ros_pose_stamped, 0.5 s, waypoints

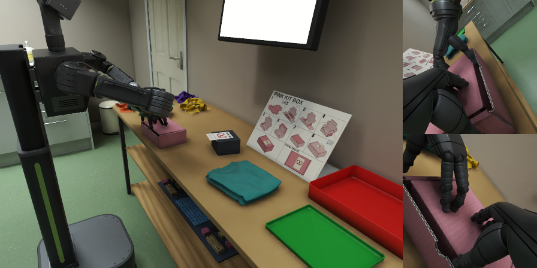R 435 -12 835, 9 3 -100, 92 38 10, 69, tips 12 11 107, 17 90 104, 3 94 102, -11 87 102, -23 84 88. L 427 98 830, 5 -19 -98, -17 97 -20, 81, tips 13 12 103, 17 -92 103, 2 -99 104, -10 -92 101, -24 -89 84. Base. Camera -45 -1290 1379, 46 79 -40, 86 -51 0
right_pose: {position: {x: 0.4345, y: -0.0116, z: 0.8348}, orientation: {x: 0.554, y: 0.831, z: 0.039, w: 0.030}}
right_gripper: {position: 0.0691}
right_thumb: {thumb_x: 0.0118, thumb_y: 0.0106, thumb_z: 0.1069}
right_index: {index_x: 0.0170, index_y: 0.0900, index_z: 0.1038}
right_middle: {middle_x: 0.0031, middle_y: 0.0945, middle_z: 0.1018}
right_ring: {ring_x: -0.0106, ring_y: 0.0873, ring_z: 0.1019}
right_little: {little_x: -0.0233, little_y: 0.0839, little_z: 0.0880}
left_pose: {position: {x: 0.4273, y: 0.0985, z: 0.8304}, orientation: {x: -0.087, y: 0.991, z: -0.097, w: 0.014}}
left_gripper: {position: 0.0806}
left_thumb: {thumb_x: 0.0129, thumb_y: 0.0123, thumb_z: 0.1026}
left_index: {index_x: 0.0170, index_y: -0.0915, index_z: 0.1032}
left_middle: {middle_x: 0.0021, middle_y: -0.0985, middle_z: 0.1040}
left_ring: {ring_x: -0.0103, ring_y: -0.0917, ring_z: 0.1012}
left_little: {little_x: -0.0238, little_y: -0.0894, little_z: 0.0845}
base: {forward: 0.0000, left: 0.0000, turn_left: 0.000}

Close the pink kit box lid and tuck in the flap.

right_pose: {position: {x: 0.4342, y: -0.0105, z: 0.8433}, orientation: {x: 0.553, y: 0.830, z: -0.053, w: -0.036}}
right_gripper: {position: 0.0532}
right_thumb: {thumb_x: 0.0131, thumb_y: 0.0231, thumb_z: 0.1055}
right_index: {index_x: 0.0170, index_y: 0.0756, index_z: 0.1073}
right_middle: {middle_x: 0.0031, middle_y: 0.0855, middle_z: 0.1048}
right_ring: {ring_x: -0.0105, ring_y: 0.0858, ring_z: 0.1017}
right_little: {little_x: -0.0230, little_y: 0.0847, little_z: 0.0877}
left_pose: {position: {x: 0.4275, y: 0.1004, z: 0.8181}, orientation: {x: -0.087, y: 0.994, z: -0.071, w: 0.005}}
left_gripper: {position: 0.0794}
left_thumb: {thumb_x: 0.0129, thumb_y: 0.0124, thumb_z: 0.1027}
left_index: {index_x: 0.0176, index_y: -0.0890, index_z: 0.1040}
left_middle: {middle_x: 0.0025, middle_y: -0.0810, middle_z: 0.1072}
left_ring: {ring_x: -0.0103, ring_y: -0.0924, ring_z: 0.1006}
base: {forward: -0.0001, left: -0.0004, turn_left: 0.000}
